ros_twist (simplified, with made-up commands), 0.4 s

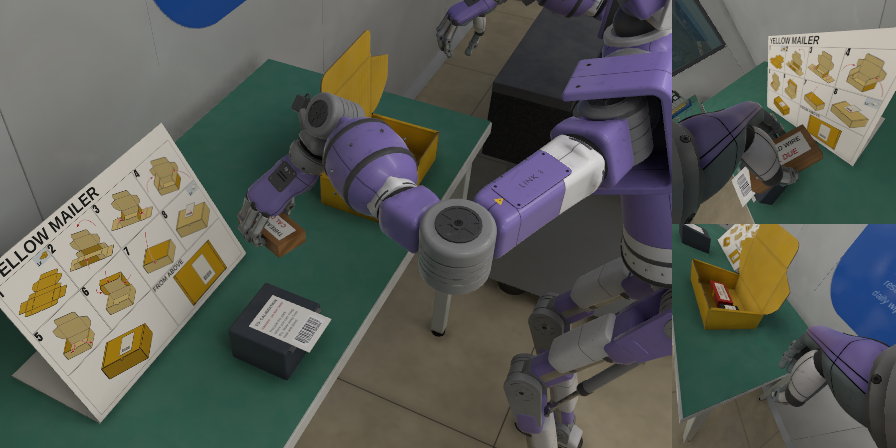R 461 -350 946, 8 7 -99, 77 63 11, 32, tips 15 24 124, 21 70 126, 4 71 125, -13 71 122. L 527 389 999, 18 -14 -97, -42 -91 5, 52, tips 14 -15 124, 20 -83 125, 4 -82 125, -13 -81 122. Base. Camera 24 1116 1821, 33 -64 -69, -89 -46 -1

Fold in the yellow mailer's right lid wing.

right_twist: {linear: {x: 0.000, y: 0.000, z: 0.000}, angular: {x: 0.00, y: 0.00, z: 0.00}}
right_gripper: {position: 0.000}
right_thumb: {thumb_x: 0.018, thumb_y: 0.108, thumb_z: -0.047}
right_index: {index_x: 0.003, index_y: 0.065, index_z: -0.001}
right_middle: {middle_x: 0.002, middle_y: -0.054, middle_z: -0.019}
right_ring: {ring_x: 0.002, ring_y: -0.054, ring_z: -0.016}
left_twist: {linear: {x: 0.000, y: 0.000, z: 0.000}, angular: {x: 0.00, y: 0.00, z: 0.00}}
left_gripper: {position: 0.037}
left_thumb: {thumb_x: 0.000, thumb_y: 0.000, thumb_z: 0.000}
left_index: {index_x: 0.000, index_y: 0.000, index_z: 0.000}
left_middle: {middle_x: 0.000, middle_y: 0.000, middle_z: 0.000}
left_ring: {ring_x: 0.000, ring_y: 0.000, ring_z: 0.000}
cmd_vel: {linear: {x: 0.000, y: 0.000}, angular: {z: 0.000}}
